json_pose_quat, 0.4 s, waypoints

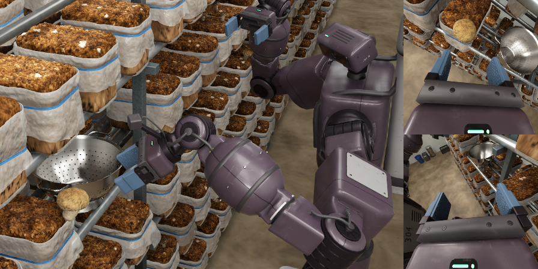R 415 -100 1381, 34 90 -26, 93 -36 -1, 94. L 480 600 1302, 78 25 -57, 36 -93 7, 74. Camera -5 1686 2035, 25 -84 -48, -95 -30 4
{"right": {"position": [0.415, -0.100, 1.381], "rotation": [0.346, -0.656, -0.448, -0.499], "gripper": 0.094}, "left": {"position": [0.480, 0.600, 1.302], "rotation": [0.052, -0.867, -0.177, -0.463], "gripper": 0.074}}

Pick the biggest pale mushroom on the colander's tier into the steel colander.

{"left": {"position": [0.581, 0.654, 1.249], "rotation": [0.094, -0.838, -0.151, -0.516]}}
